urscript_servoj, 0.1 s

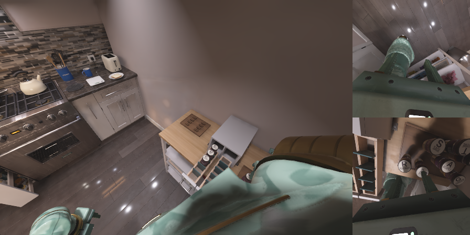R joints -51 16 43 116 73 -99 48, 41 -498 1030, -1 1 -100, -72 -69 0, 51. L joints -8 24 -20 115 61 -122 124, 271 235 1017, 0 -1 -100, 82 -57 1, 71. Torso joints 618. Base. Head -31 45. Camera 82 -43 1659, 61 -37 -70, -52 -85 0
servoj([-0.8974, 0.2879, 0.7558, 2.0230, 1.2733, -1.7294, 0.8462]) # right
rq_move(136) # right
servoj([-0.1356, 0.4166, -0.3407, 2.0143, 1.0728, -2.1206, 2.1653]) # left
rq_move(91) # left
set_torso([0.618])
set_base([0.000, 0.000, 0.0000])
set_head([-0.5486, 0.7820])

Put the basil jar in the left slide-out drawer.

servoj([-0.9243, 0.2652, 0.7992, 1.9536, 1.2683, -1.6588, 0.7111]) # right
servoj([-0.1344, 0.4161, -0.3414, 2.0110, 1.0708, -2.1178, 2.1628]) # left
set_base([0.000, 0.000, -0.0002])
set_head([-0.5462, 0.7811])
